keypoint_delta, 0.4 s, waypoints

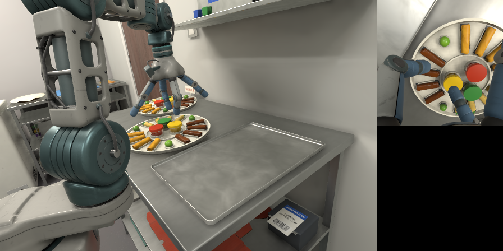R -80 193 662, 0 100 1, -42 -1 91, 49, tips 0 -34 158, 124 0 139, 0 34 158, -123 0 139. Base. Camera 320, -5 37 93, 99 14 0

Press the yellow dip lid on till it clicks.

R516491401501499495497499503t500500500i500500500m500500500r499500499
